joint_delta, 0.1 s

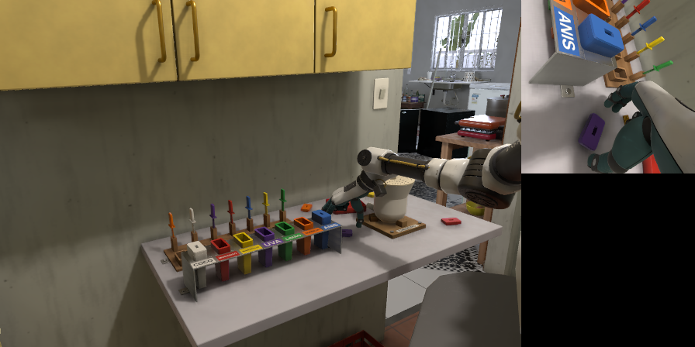R joints 18 55 61 72 -55 -53, 454 -640 42, 8 -19 -98, 95 32 1, 72, tips 15 3 124, 23 90 126, 6 90 125, -10 40 66, -21 39 60. Torso joints 386. Base. Camera 113 382 517, 50 -82 -28, -86 -51 -3

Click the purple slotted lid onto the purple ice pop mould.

R513483469496507472489t500507500i500495499m500495500r500500499l500500500 B500500500
